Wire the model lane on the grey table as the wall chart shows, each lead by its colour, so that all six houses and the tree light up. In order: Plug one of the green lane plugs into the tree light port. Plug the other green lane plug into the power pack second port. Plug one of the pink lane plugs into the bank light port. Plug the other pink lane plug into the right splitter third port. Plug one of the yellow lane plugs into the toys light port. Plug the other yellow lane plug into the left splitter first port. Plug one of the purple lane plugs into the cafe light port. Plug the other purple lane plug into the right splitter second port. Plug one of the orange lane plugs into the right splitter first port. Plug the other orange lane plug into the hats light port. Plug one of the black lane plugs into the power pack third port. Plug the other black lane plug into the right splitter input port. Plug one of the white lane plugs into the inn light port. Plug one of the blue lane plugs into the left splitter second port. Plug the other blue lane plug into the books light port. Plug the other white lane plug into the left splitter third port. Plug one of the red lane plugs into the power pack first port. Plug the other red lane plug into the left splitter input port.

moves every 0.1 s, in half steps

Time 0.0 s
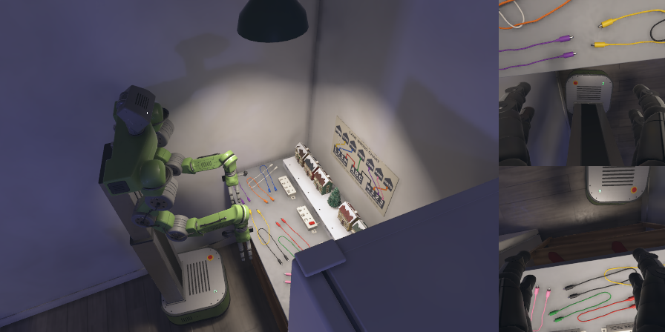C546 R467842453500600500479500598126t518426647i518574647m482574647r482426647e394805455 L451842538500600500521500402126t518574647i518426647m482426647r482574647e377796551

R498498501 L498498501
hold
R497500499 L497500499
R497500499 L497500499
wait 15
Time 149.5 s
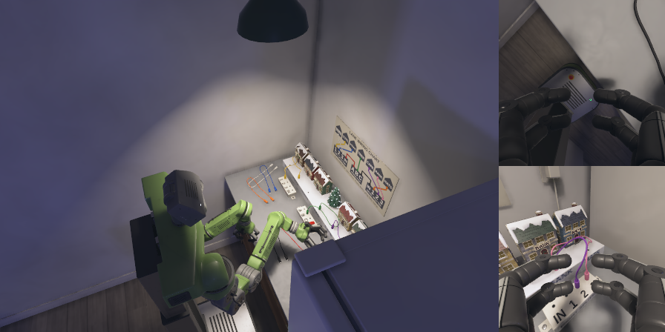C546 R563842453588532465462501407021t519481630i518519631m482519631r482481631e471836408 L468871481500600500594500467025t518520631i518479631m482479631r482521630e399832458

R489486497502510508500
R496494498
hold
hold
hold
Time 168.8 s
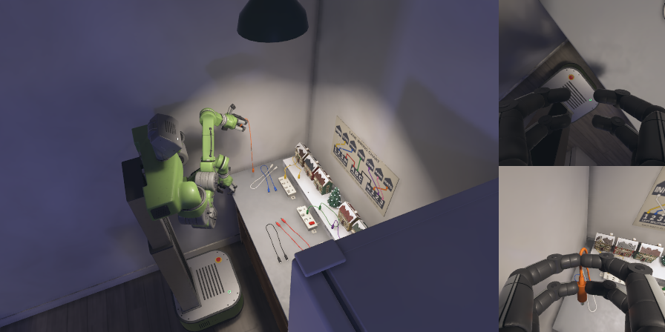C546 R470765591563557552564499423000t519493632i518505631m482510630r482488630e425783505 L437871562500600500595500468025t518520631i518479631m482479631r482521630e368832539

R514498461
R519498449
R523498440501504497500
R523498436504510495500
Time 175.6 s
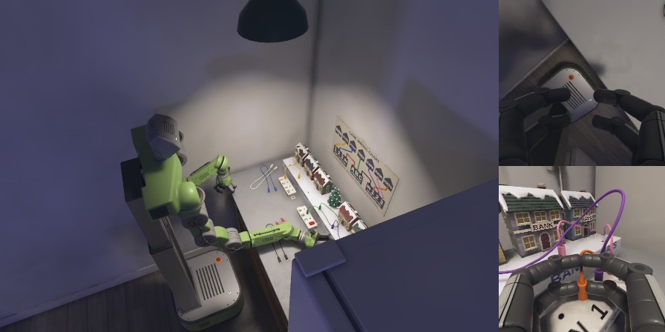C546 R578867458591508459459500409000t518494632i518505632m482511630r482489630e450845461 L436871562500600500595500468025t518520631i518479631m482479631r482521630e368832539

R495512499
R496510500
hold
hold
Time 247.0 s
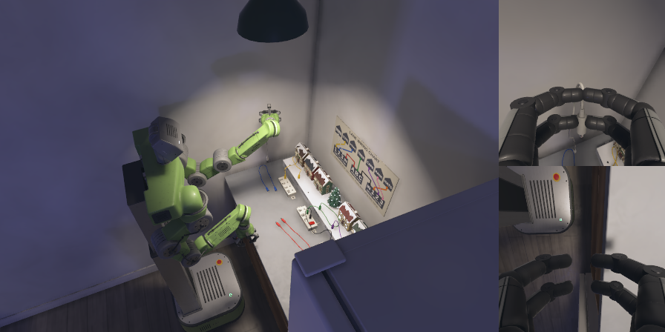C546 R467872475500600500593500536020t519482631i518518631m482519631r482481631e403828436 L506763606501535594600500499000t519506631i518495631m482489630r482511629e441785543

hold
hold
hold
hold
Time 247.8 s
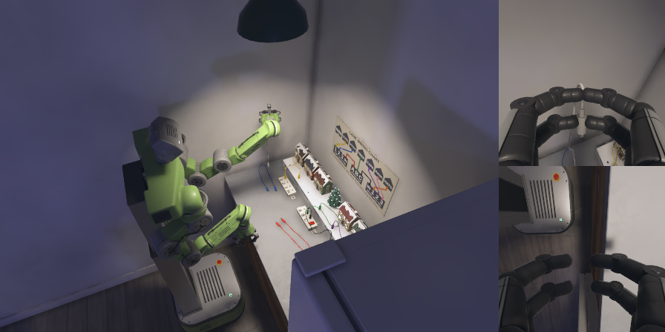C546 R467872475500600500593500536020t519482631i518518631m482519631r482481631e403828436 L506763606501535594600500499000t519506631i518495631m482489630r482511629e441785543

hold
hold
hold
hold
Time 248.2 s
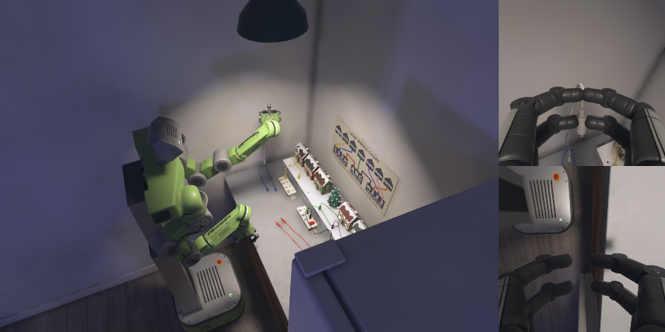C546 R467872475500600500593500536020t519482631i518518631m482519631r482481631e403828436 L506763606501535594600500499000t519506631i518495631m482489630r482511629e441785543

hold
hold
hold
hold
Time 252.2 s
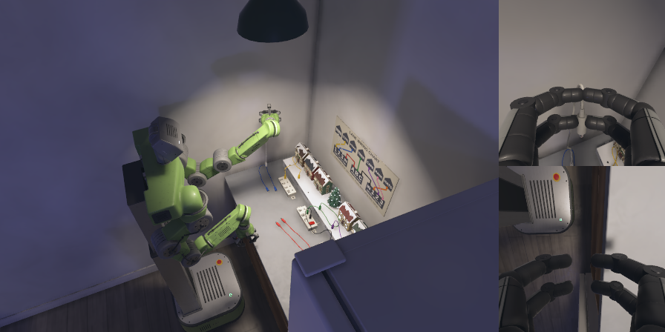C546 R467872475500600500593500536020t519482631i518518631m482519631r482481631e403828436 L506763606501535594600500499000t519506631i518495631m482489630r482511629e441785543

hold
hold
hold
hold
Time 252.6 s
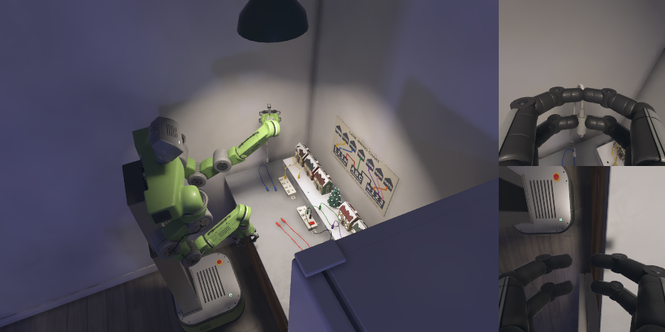C546 R467872475500600500593500536020t519482631i518518631m482519631r482481631e403828436 L506763606501535594600500499000t519506631i518495631m482489630r482511629e441785543

hold
hold
hold
hold
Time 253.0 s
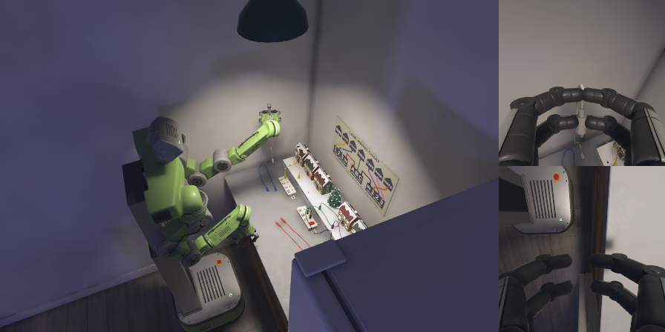C546 R467872475500600500593500536020t519482631i518518631m482519631r482481631e403828436 L506763606501535594600500499000t519506631i518495631m482489630r482511629e441785543

hold
hold
hold
hold
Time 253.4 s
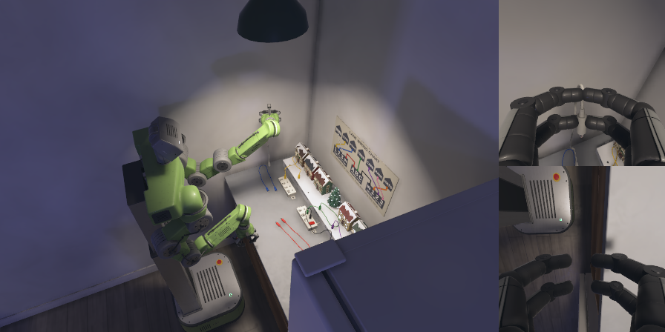C546 R467872475500600500593500536020t519482631i518518631m482519631r482481631e403828436 L506763606501535594600500499000t519506631i518495631m482489630r482511629e441785543

hold
hold
hold
hold
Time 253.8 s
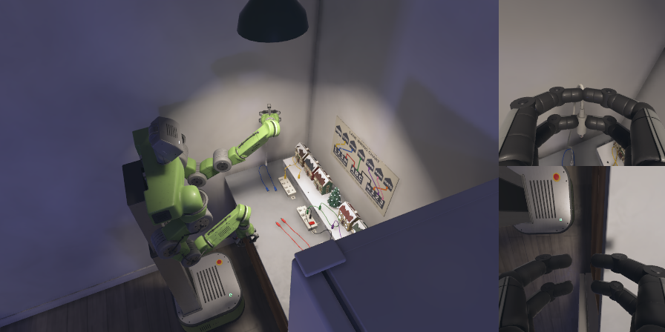C546 R467872475500600500593500536020t519482631i518518631m482519631r482481631e403828436 L506763606501535594600500499000t519506631i518495631m482489630r482511629e441785543

hold
hold
hold
hold
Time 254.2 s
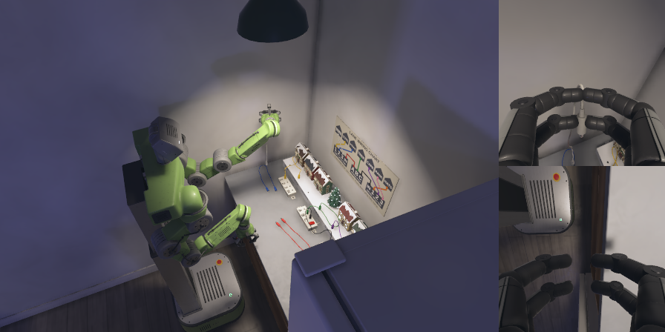C546 R467872475500600500593500536020t519482631i518518631m482519631r482481631e403828436 L506763606501535594600500499000t519506631i518495631m482489630r482511629e441785543

hold
hold
hold
hold
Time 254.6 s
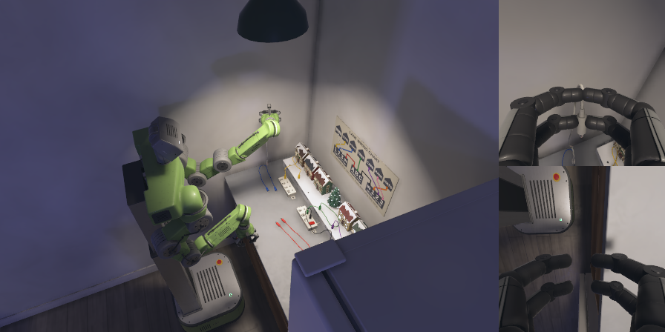C546 R467872475500600500593500536020t519482631i518518631m482519631r482481631e403828436 L506763606501535594600500499000t519506631i518495631m482489630r482511629e441785543

hold
hold
hold
L491500496
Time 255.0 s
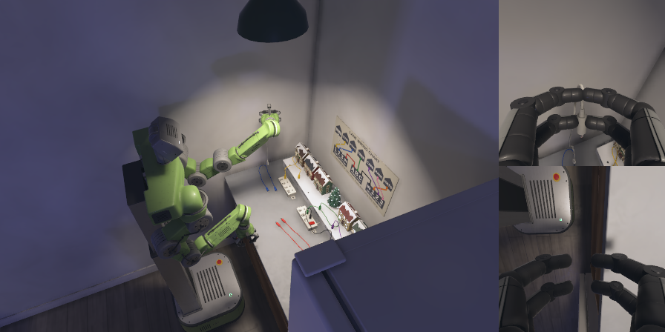C546 R467872475500600500593500536020t519482631i518518631m482519631r482481631e403828436 L506763606501535594600500499000t519506631i518495631m482489630r482511629e441785543

L483500491
L471498487
L461496481502500499500
L453498474504500500500
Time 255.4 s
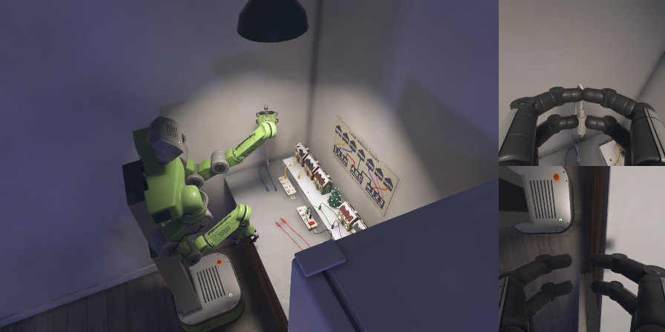C546 R467872475500600500593500536020t519482631i518518631m482519631r482481631e403828436 L501763604502534594600500498000t519506631i518495631m482489630r482511629e437788542

L448498470510498501500
L441498467518498499500
L440502465523496500500
L443506466526496501500
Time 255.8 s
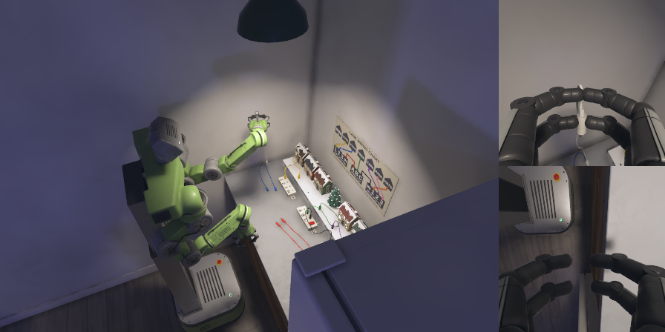C546 R467872475500600500593500536020t519482631i518518631m482519631r482481631e403828436 L489763597502523597600500498000t519506631i518495631m482489630r482511629e428797538

L447512469526496501500
L448530470519496501500
L449552472512496500500
L450582474
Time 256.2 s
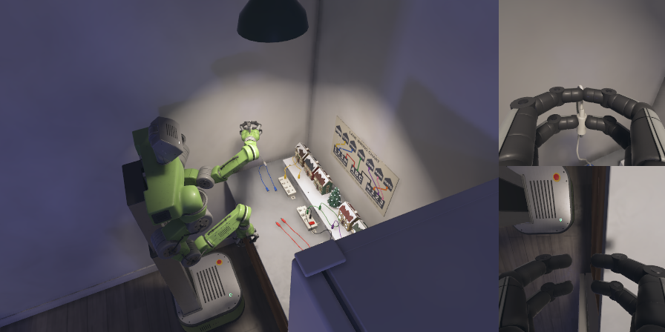C546 R467872475500600500593500536020t519482631i518518631m482519631r482481631e404828436 L479769590501509600600500499000t519506631i518495631m482489630r482511629e417809535

L454608476
L471620487500500500500
L496622498500504500500
L524618509500514500500
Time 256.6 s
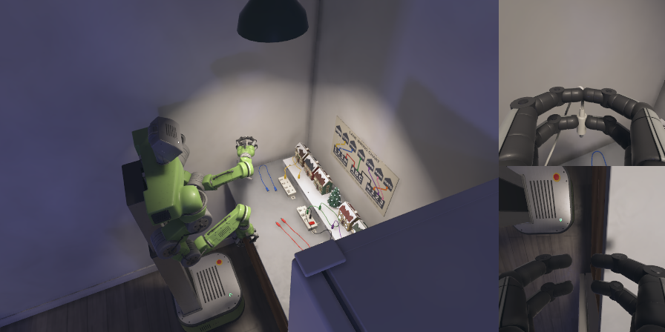C546 R467871475500600500593500536020t519482631i518518631m482519631r482481631e404828436 L473793587503508600600500497000t519506631i518495631m482489630r482511629e403821536

L545608518498526501500
L565598524498536501500
L579586528498544501500
L587574530496548500500
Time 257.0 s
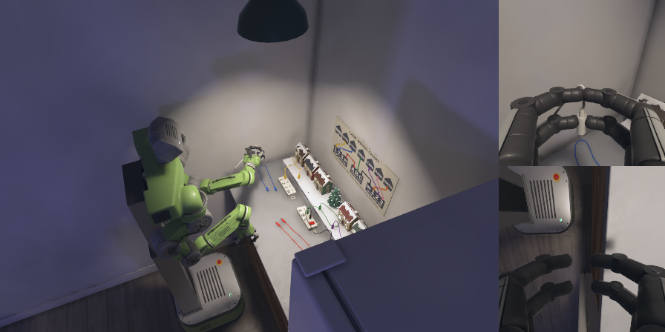C546 R467872475500600500593500536020t519482631i518518631m482519631r482481631e404828436 L487814592526508596597501474000t519506631i518495631m482490630r482511629e397829538

L594568533496548500500
L599560535496548500500t500480483i500528475
L602554535495548503500
L604552539497544502500
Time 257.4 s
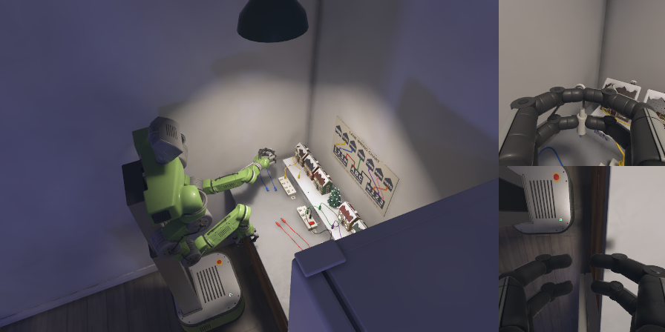C546 R467872475501600500593500536020t519482631i518518631m482519631r482481631e403828436 L509828599555512582583501444000t519506631i518495630m482490629r482511629e399832540

L601550543499538498500
L597550547502532496500
L589554550506526494500
L572562544507518491500
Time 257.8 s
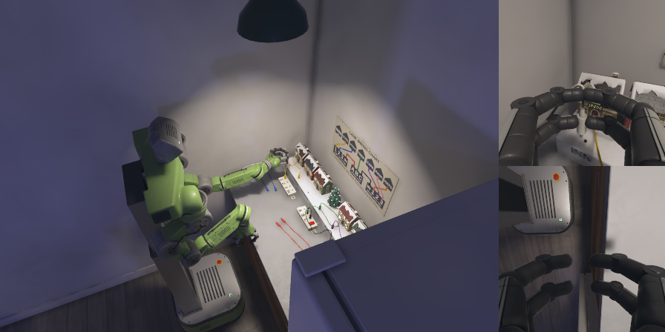C546 R467872476501600500593500536020t519482631i518518631m482519631r482481631e403828436 L531839609572509569569500428000t519506631i518495630m482490629r482511630e411835546

L553568536507510491500
L528558521506506494500
L510540508m500527479
L501520502
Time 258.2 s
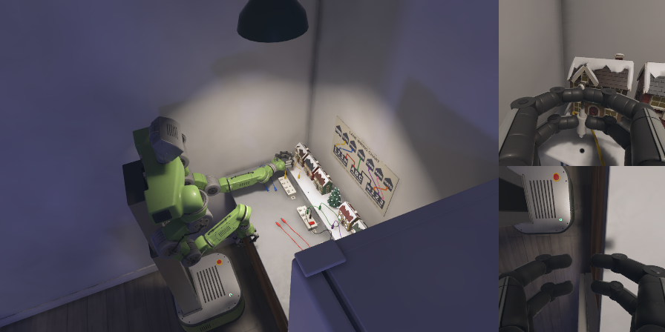C546 R467872476500600500593500536020t519482631i518518631m482519631r482481631e403828436 L538852614575504566566500425000t519506632i518495630m482490629r482511630e418840550

hold
hold
hold
hold
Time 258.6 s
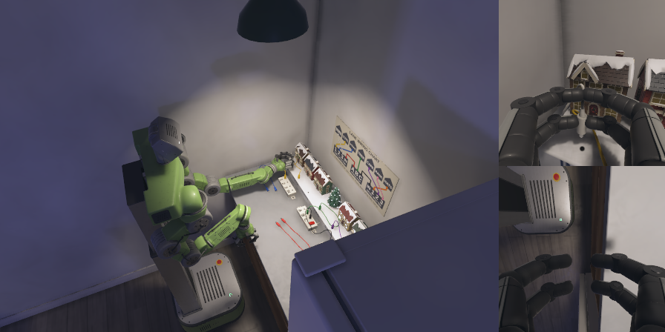C546 R467872475500600500593500536020t519482631i518518631m482519631r482481631e403828436 L538853614576503565565500424000t519506632i518495630m482490630r482511630e418840550

L499498498
hold
L499496498
hold
hold
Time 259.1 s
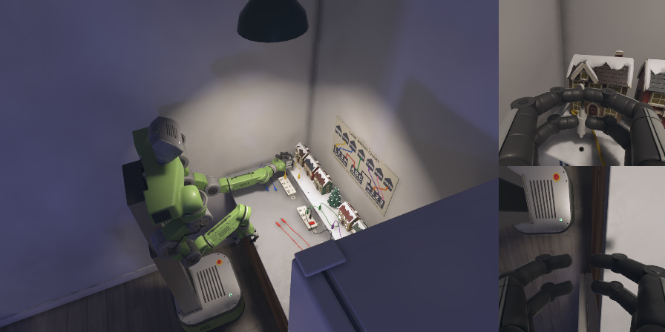C546 R467872476500600500593500536020t519482631i518518631m482519631r482481631e403828436 L539853614576504565565500424000t519506632i518495630m482490630r482511630e418840550

hold
L494502494499500498500
L489504490
L487506489499500498500
L488506491499500498500
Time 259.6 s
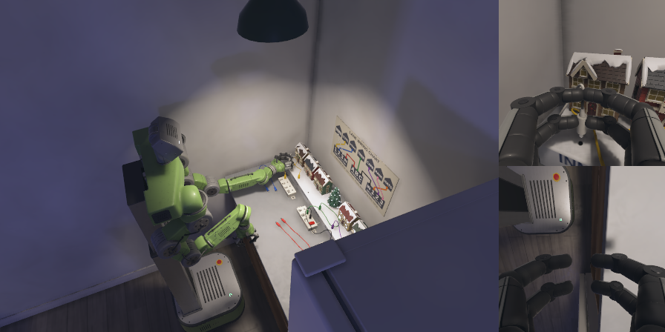C546 R467872476500600500593500536020t519482631i518518631m482519631r482481631e403828436 L537853613576503565565499424000t519506632i518495630m482490630r482511630e417841549

L491516493499500498500
L496520498
L503514505
L508506509
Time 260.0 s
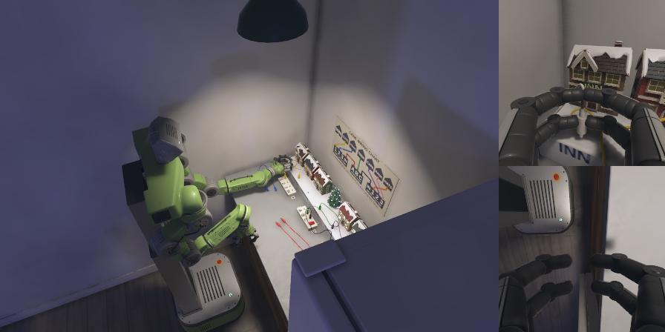C546 R467872476500600500593500536020t519482631i518518631m482519631r482481631e403828436 L537857612576503565565498424000t519506632i518495630m482490630r482511630e416843549

L509502507
L506502503
L504500502
L500502500
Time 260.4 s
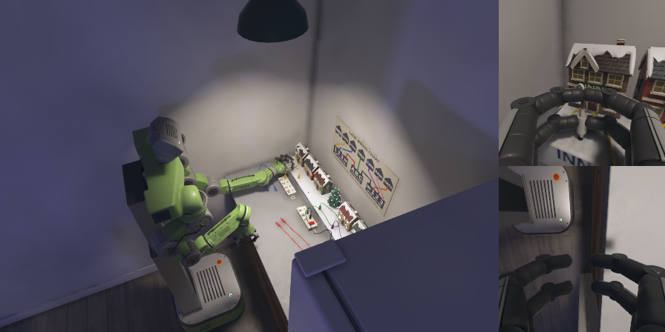C546 R467872476500600500593500536020t519482631i518518631m482519631r482481631e403828436 L538857614576503565565498424000t519506632i518495630m482490630r482511630e418842550

L497508499
L497514499
L498520497498500501500
L495528496498498504500
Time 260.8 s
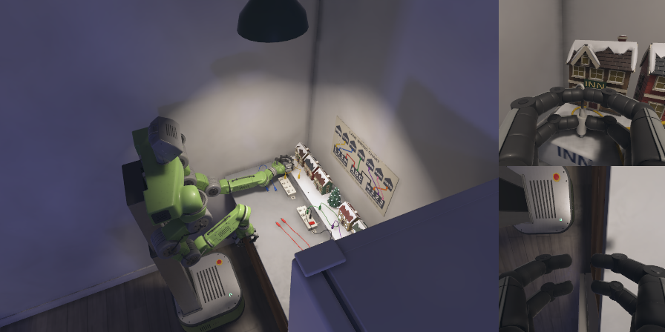C546 R467871475501600500593500536020t519482631i518518631m482519631r482481631e404828436 L538859614576503565565498424000t519506632i518495630m482489630r482511629e419843550

L495536496496498505500r500473479
L495544496495500507500
L495540496495500507500
L495536496495500507500
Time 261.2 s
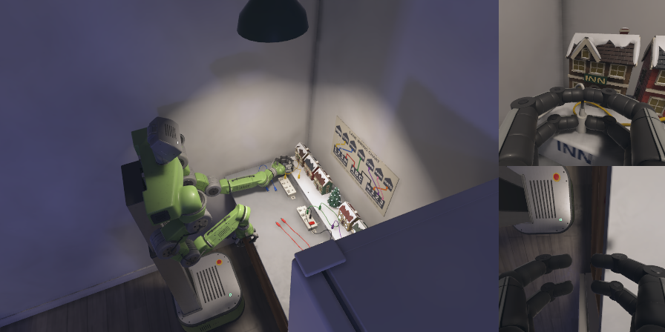C546 R467871475501600500593499536020t519482631i518518631m482519631r482481631e404828436 L538861614576507565565498424000t519506632i518495630m482489630r482511630e420842550

Lm500528478
L495534496r500473479
L495522496
L495510496
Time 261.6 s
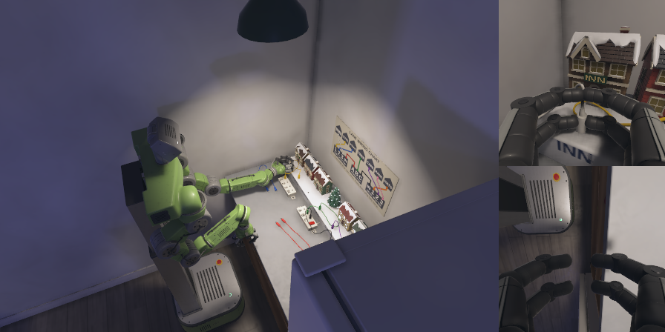C546 R467871475501600500593499536020t519482631i518518631m482519631r482481631e404828436 L538861614576508565565498424000t519506632i518495630m482489630r482511630e420841550

L495508496
L495506496
hold
hold
L498502497t500482485i500525479m500525481r500475482
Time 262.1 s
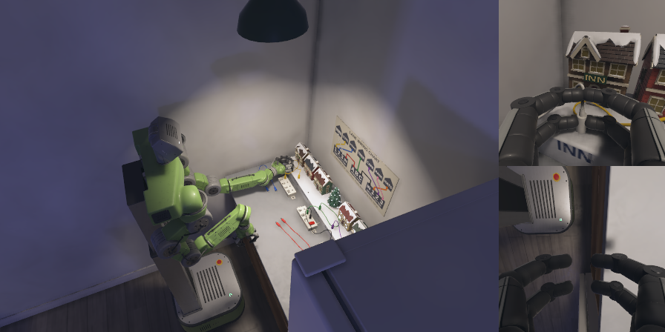C546 R467872476500600500593500535020t519482631i518518631m482519631r482481631e404828436 L539861614575509565565498424000t519506632i518495630m482489630r482511630e419841550

L499500498500500500500t500494493i500511490m500513491r500487491
L499498498t500508498i500492498m500497499r500503499
Lt500514500i500484500m500490500r500509500
L499490498t500514501i500482501m500489501r500511501
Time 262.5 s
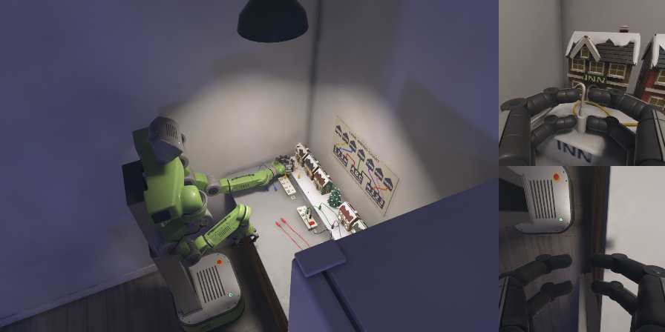C546 R467872476500600500593500536020t519482631i518518631m482519631r482481631e404828436 L539861614576509565565498424015t519517631i518486629m482484630r482516629e419841550

L496476498t500508501i500489502r500510502
L491456493t500502500i500497501m500497501r500507502
L484444489500498500500r500502500
L477436481497492502500t500499500m500501500r500498500
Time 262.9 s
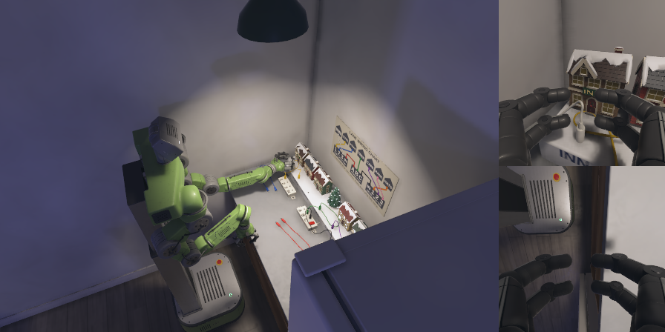C546 R467872476500600500593500536020t519482631i518518631m482519631r482481631e403828436 L536852612575510566566498425026t519521631i518479631m482479631r482523631e416838549

L472434477492486507500
L470440476488476514500
L470454476479466519500
L472470477470458524500
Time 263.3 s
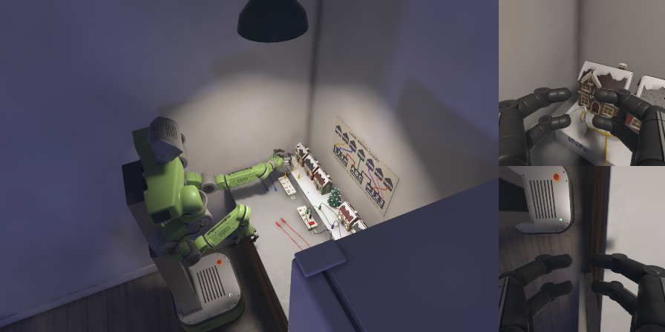C546 R467872475500600500593500536020t519482631i518518631m482519631r482481631e404828436 L530841607559526576579498439025t519521631i518480631m482479631r482521631e416830545

L472480477462454527500
L469494474452454528500
L464508470440456528500
L457522467432460526500
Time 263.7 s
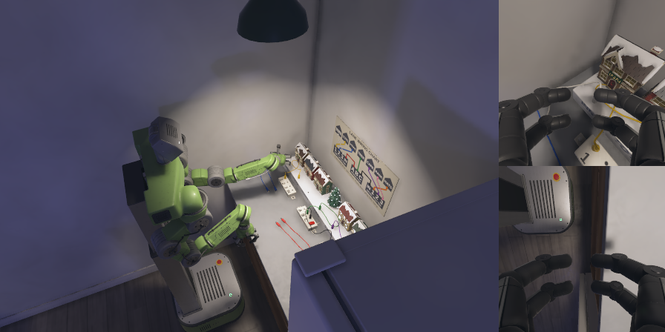C546 R467872475500600500593500536020t519482631i518518631m482519631r482481631e404828436 L522843601526563573595498467025t519521631i518480631m482479631r482521631e428817545

L450532462426464525500
L441542455425464518500
L437548449424460512500
L433552444430450506500
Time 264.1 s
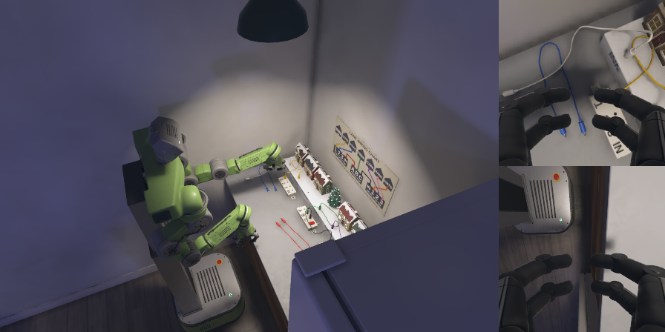C546 R467872476500600500593500536020t519482631i518518631m482519631r482481631e403828436 L510853590503594533600498495025t519521631i518480631m482479631r482521631e434807550

L430556444438444501500
L436570450451444496500
L447578457464448493500
L466568474479464496500
